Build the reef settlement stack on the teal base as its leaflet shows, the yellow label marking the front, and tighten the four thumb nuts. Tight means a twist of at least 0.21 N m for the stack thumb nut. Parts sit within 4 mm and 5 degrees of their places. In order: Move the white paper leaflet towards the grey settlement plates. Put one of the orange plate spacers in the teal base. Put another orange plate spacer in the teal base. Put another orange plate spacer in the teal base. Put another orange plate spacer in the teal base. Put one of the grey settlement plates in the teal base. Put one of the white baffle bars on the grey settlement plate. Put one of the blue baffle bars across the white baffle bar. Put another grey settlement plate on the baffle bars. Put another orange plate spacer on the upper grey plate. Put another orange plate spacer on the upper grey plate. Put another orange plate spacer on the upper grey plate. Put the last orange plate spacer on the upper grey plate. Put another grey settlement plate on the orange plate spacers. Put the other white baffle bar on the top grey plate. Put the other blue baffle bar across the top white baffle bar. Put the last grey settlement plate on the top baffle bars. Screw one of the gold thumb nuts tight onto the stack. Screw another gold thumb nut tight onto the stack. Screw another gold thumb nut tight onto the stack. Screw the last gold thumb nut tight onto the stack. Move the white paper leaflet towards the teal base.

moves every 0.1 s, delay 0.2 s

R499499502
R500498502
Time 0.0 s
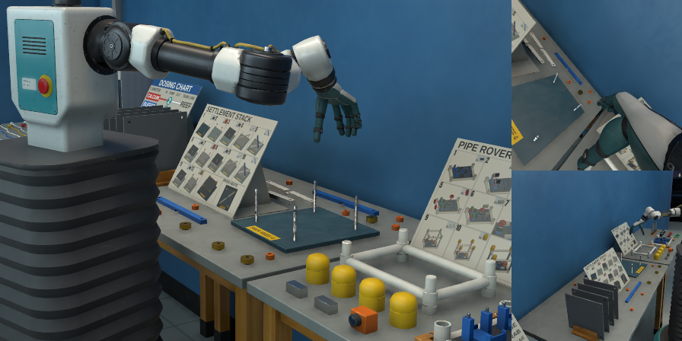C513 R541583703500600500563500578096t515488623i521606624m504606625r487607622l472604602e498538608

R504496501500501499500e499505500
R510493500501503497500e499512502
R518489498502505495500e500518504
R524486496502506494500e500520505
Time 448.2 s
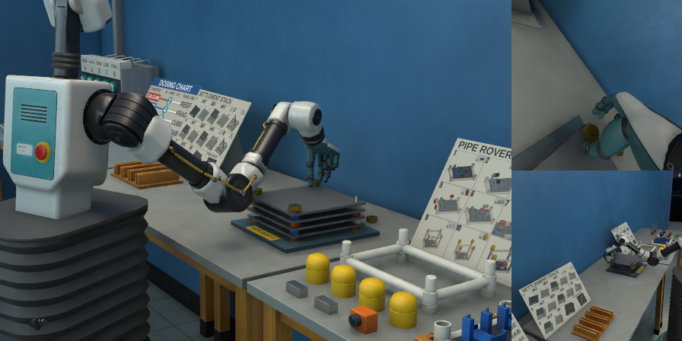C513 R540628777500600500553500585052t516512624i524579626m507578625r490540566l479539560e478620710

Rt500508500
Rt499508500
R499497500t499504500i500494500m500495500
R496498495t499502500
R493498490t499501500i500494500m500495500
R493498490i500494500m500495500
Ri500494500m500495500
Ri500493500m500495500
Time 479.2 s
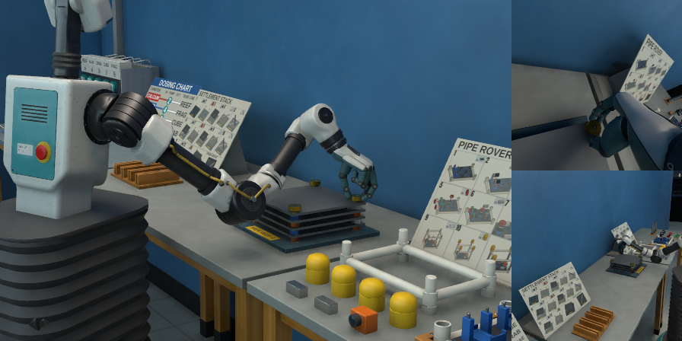C513 R562628733500600501596500472022t512524624i525560626m507563626r490543556l478542551e485621696

hold
hold
Rt507516496i498490497m499490496
Rt499500500i500499500m501500500
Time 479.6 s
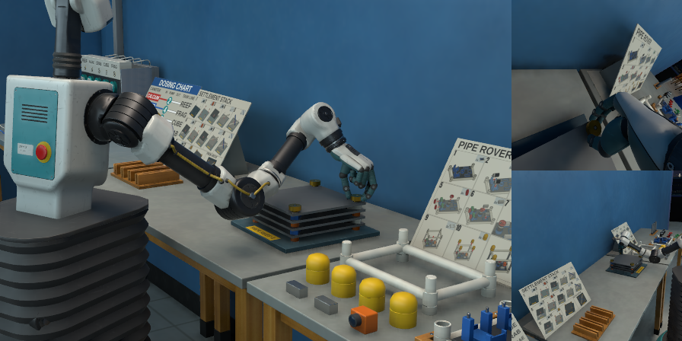C513 R562628733500600501593500463022t513524624i524560626m507563626r490543556l478542551e485620697

Rt500498500i500502500m501502500
R498498499t500496500i499504500m500503500
Rt501491500i501512499m500510499r500499502l500499501
Rt502489501i499516499m499515499r500497503l501497503
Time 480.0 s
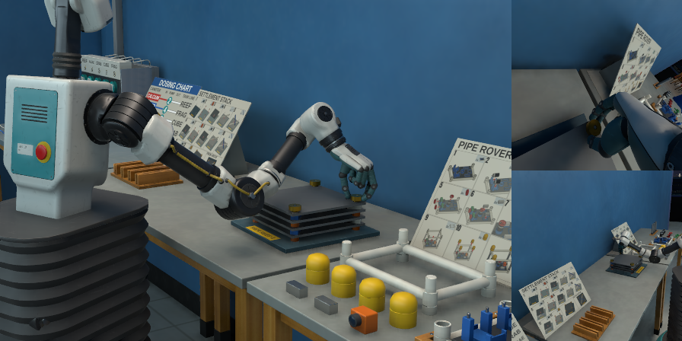C513 R562628733500600501593500463027t512523624i525563626m508566626r490543556l478542551e485620697

Rt502494501i498515499m499511500r500498506l500499504
Rt502499501i498507500m499504500r500499504l500499503
Rt501502500i499500500r500500503l501500506
Rr500500502
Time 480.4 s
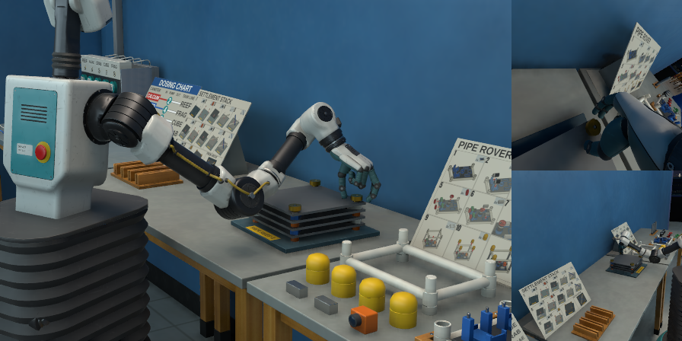C513 R562628733500600500593500462051t514513625i523580625m506579626r490540561l478540555e485620698

Rr500500502
Rr500500502l500500501
R498495500r500500502
R498491500r500500502
R499482499
